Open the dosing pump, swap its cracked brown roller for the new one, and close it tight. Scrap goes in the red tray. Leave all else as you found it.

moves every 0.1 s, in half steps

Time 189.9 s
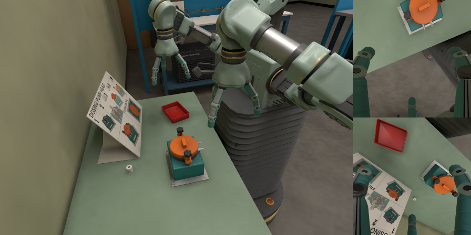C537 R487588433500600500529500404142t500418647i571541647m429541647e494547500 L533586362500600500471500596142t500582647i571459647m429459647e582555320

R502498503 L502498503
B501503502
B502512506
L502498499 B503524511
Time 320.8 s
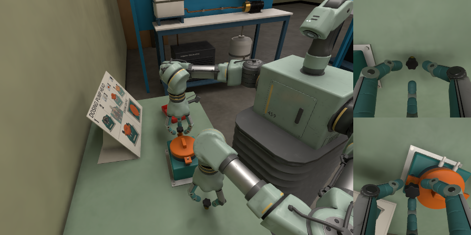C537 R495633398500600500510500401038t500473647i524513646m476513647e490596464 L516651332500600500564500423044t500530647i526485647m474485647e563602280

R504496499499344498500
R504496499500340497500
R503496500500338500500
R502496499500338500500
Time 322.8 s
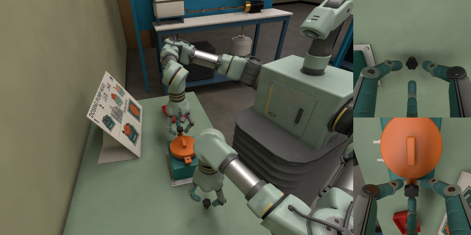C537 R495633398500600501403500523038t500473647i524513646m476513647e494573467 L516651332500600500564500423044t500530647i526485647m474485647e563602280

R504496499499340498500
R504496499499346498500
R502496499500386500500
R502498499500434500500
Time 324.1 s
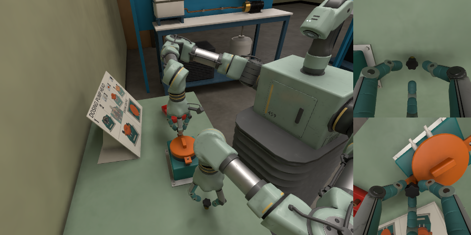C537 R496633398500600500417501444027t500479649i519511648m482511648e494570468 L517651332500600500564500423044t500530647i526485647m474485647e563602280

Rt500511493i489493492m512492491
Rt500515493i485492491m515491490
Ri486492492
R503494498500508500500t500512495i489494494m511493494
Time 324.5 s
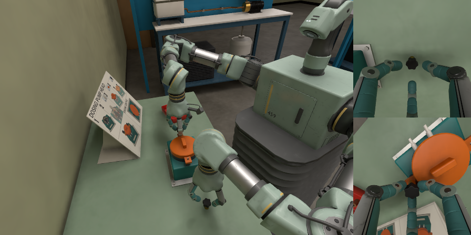C537 R496633398501600501417501444025t500480647i518510646m483510646e494570468 L516651332500600500564500423044t500530647i526485647m474485647e563602280

R503494498498548501500t500509496i491495496m509494496
R503494498498594501500
R504496499500632503500t500510496i490495495m510493495
R504496499501650502500t500512495i489494494m512492494
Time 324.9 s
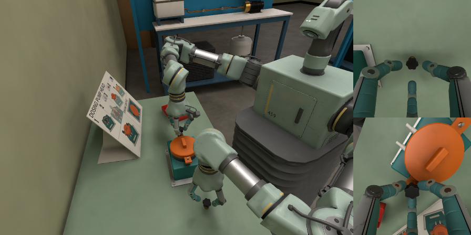C537 R496633398500600500402500480026t500479647i518510646m482510646e494572468 L516651332500600500564500423044t500530647i526485647m474485647e563602280

R504496499500658500500t500513494i487492493m514491492
R504496499500660500500t500513494i486492493
R502496499500662500500m514490492
R502496499500662500500
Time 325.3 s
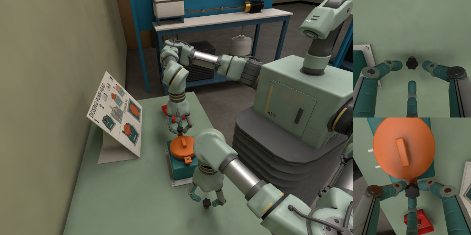C537 R496633398500600500421500561025t500480646i518510646m483510646e493575468 L516651332500600500564500423044t500530647i526485647m474485647e563602280

R503494498501662502500
R503496498501662502500
R504496499501662502500
R503496500500662500500e495520496
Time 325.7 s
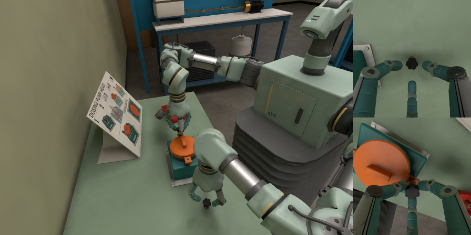C537 R496633398500600500496500600025t500480646i518511646m482510646e492579467 L516651332500600500564500423044t500530647i526485647m474485647e563602280

R503496500500662500500
R503496500500662500500
R504496499501660502500
R504496499501660502500
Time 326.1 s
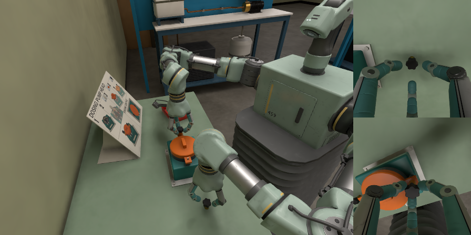C537 R496633398500600500575500567025t500480646i518510646m482510646e492582467 L516651332500600500564500423044t500530647i526485647m474485647e563602280

R504496499500662500500i487491493
R504496499500662500500
R504496499500662500500
R504496499500662500500
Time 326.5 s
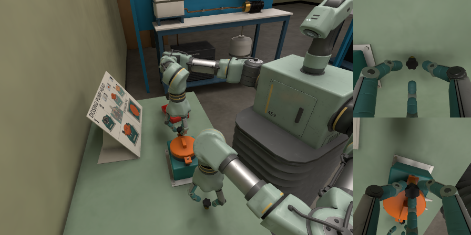C537 R496633398500600500599500485025t500480646i518510646m483510646e491587467 L516651332500600500564500423044t500530647i526485647m474485647e563602280

R504496499500662500500
R504496499500662500500
R504496499500662500500
R504496499500662500500
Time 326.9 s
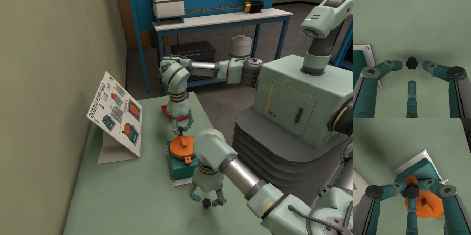C537 R496634398500600500552500414025t500480646i518510646m483510646e490592465 L516651332500600500564500423044t500530647i526485647m474485647e563602280

R504496499500660500500
R503496498500652500500
R503496498500612500500
R504496499500566500500
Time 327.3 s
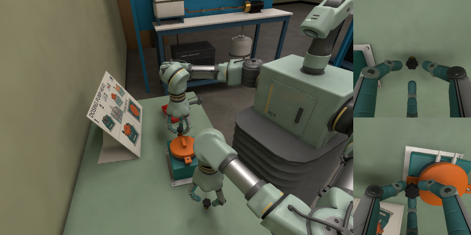C537 R496634398500600500474500404025t500480646i518510646m482510646e490597463 L516651332500600500564500423044t500530647i526485647m474485647e563602280

hold
hold
hold
hold
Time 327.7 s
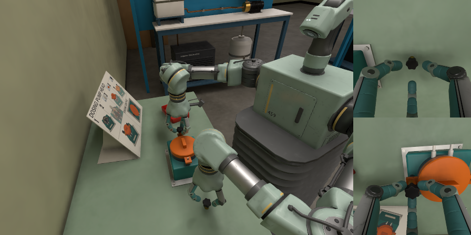C537 R496633398500600500462500408026t500479647i518510646m482510646e490598463 L516651332500600500564500423044t500530647i526485647m474485647e563602280

Rt500509496i490493494m510492494
Rt500503499i496498499m504497499
Rt500499500i501500500m499500500
Rt500498500i502501500m498501500
R502496499t500497500i503502500m498502500
Rt500496500i504502500m497502500
Rt500497500i502501500
Rt500498500i502501500
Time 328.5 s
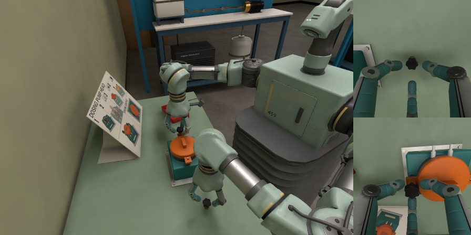C537 R496633398500600500462500408035t500475647i522513646m478513647e490598463 L516651332500600500564500423044t500530647i526485647m474485647e563602280

R503498500500492500500t500499500
R504498499500452500500t500499500m499500500
R503496500500406500500
R502496499500368500500
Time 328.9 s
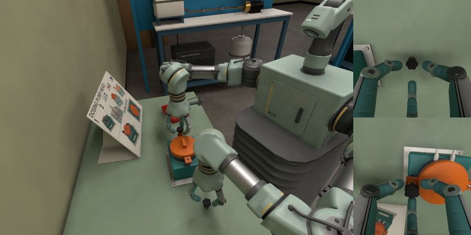C537 R496633398500600500481500402037t500473647i523513646m477513647e490597464 L516651332500600500564500423044t500530647i526485647m474485647e563602280

R502496499500350500500
R503496498500342500500
R503496498500340500500
R504496499500340500500
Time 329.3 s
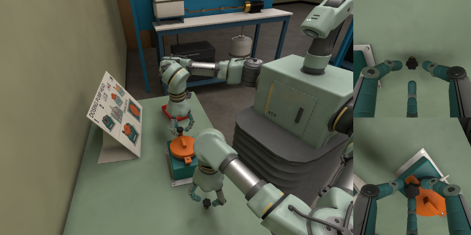C537 R496633398500600500560500420037t500473647i523513646m477513647e490591465 L516651332500600500564500423044t500530647i526485647m474485647e563602280

R503498500500340500500
R503498500500338500500
R503498500500338500500
R502496499500338500500
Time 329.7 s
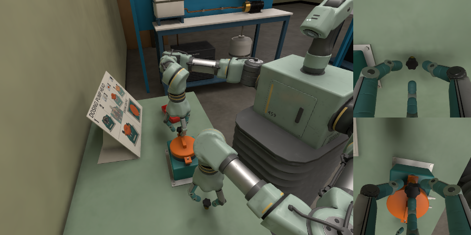C537 R496633398500600500600500495037t500473647i523513646m477513647e491585467 L516651332500600500564500423044t500530647i526485647m474485647e563602280

R502496499500338500500
R504496499500340500500
R504496499500340500500
R504496499500340500500
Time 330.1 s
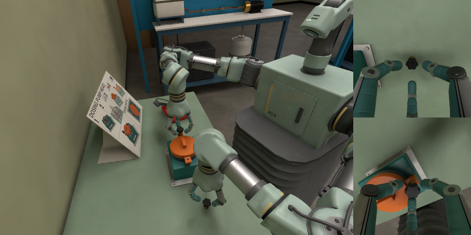C537 R496633398500600500568500573037t500473647i523513646m477513647e492581467 L516651332500600500564500423044t500530647i526485647m474485647e563602280

R503496500500338500500
R502498499499338498500
R502496499499338498500
R503496500500338500500
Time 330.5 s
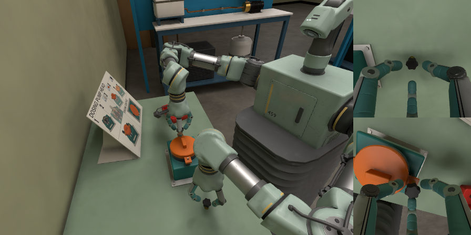C537 R496633398500600500487500599037t500473647i523513646m477513647e493577467 L516651332500600500564500423044t500530647i526485647m474485647e563602280

R503496500498338501500
R503498500498338501500
R503498500500340500500
R504496499500340500500
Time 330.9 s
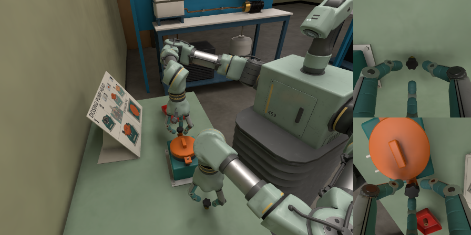C537 R496633398500600500415500553037t500473647i523513646m477513647e494574468 L516651332500600500564500423044t500530647i526485647m474485647e563602280

R503496498500340500500
R503496498500338500500
R502498499500346500500
R502496499500386500500
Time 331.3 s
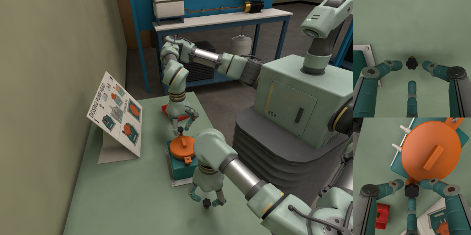C537 R496633398500600500405500469037t500473647i523513646m477513647e494571468 L516651332500600500564500423044t500530647i526485647m474485647e563602280

hold
R503498500500472500500
R503498500
hold
